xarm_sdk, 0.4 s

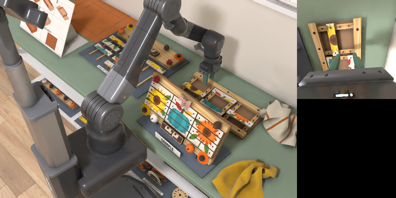R 629 4 87, 0 -1 -100, 99 13 0, 40. Base. Camera -300 -776 1229, 41 55 -73, 79 -61 -2
arm.set_servo_cartesian([629.0, 3.7, 87.4, -180.0, 0.5, 97.7])
arm.set_gripper_position(308)
base.move(0.0, 0.0, 0.0)

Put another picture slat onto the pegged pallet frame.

arm.set_servo_cartesian([597.7, 100.2, 87.2, -180.3, 0.5, 97.1])
